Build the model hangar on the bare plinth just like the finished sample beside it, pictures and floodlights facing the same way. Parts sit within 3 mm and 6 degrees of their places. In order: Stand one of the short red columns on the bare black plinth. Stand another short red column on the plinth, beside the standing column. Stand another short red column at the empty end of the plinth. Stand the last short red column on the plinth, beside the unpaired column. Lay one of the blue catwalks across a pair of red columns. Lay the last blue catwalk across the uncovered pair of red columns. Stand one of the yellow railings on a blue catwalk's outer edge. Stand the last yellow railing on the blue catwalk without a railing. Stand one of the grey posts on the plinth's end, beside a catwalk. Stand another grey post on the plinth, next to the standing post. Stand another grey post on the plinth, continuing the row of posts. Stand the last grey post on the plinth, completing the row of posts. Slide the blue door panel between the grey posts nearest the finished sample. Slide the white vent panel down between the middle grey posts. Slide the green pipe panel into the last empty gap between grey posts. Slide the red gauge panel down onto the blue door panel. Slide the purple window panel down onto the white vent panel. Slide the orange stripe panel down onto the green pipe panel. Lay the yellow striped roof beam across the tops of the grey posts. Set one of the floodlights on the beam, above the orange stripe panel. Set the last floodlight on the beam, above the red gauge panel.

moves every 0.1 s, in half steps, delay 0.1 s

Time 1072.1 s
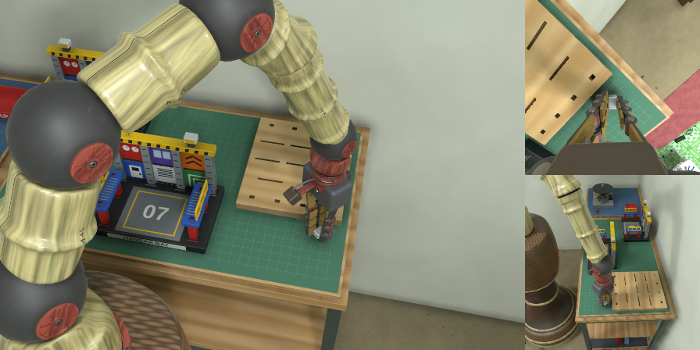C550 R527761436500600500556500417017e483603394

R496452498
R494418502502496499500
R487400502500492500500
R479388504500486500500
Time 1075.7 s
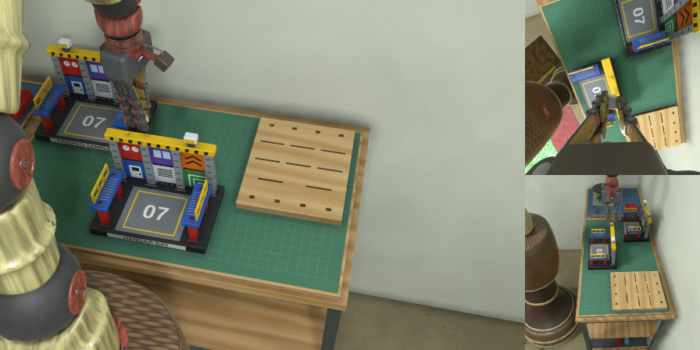C550 R436710469501600500540500592016e428571384

R456518513501468502500
R471526507501480502500
R487526502501490502500
R498520497
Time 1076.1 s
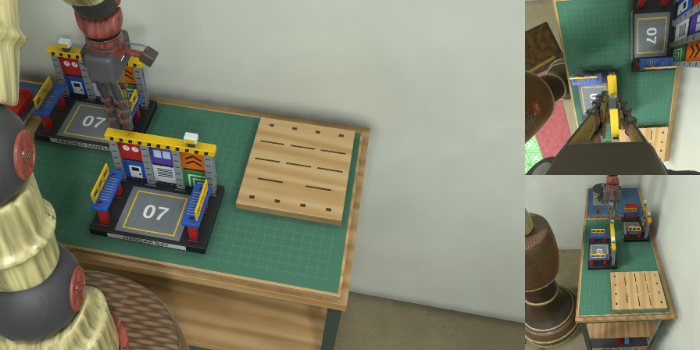C550 R428714472501600500522500598016e425573389

R501512497500498500500
R501504497
hold
hold
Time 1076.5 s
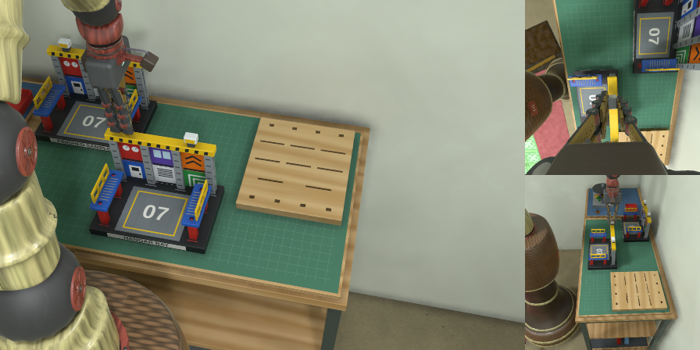C550 R427717472501600500521500598016e424574391

R502498496
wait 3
R505498497
hold
hold
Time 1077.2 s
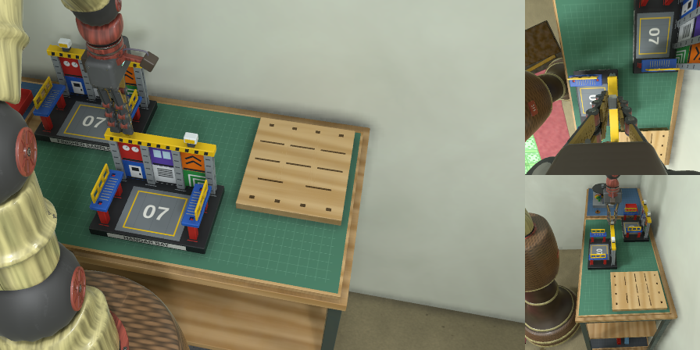C550 R428717472501600500521500598016e424574391

hold
R502506496
R502512496
R501518494
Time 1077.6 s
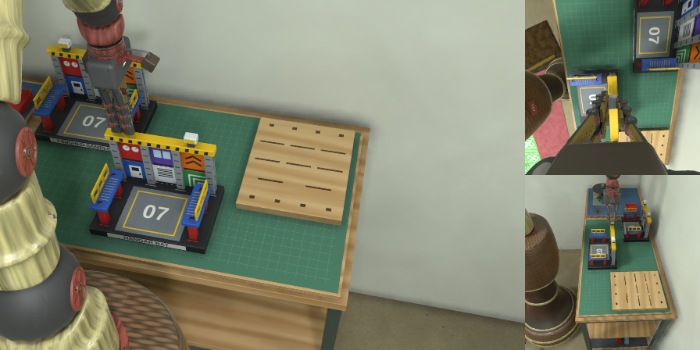C550 R428717472501600500521500598016e425574391

R501514497
R502510496
hold
hold
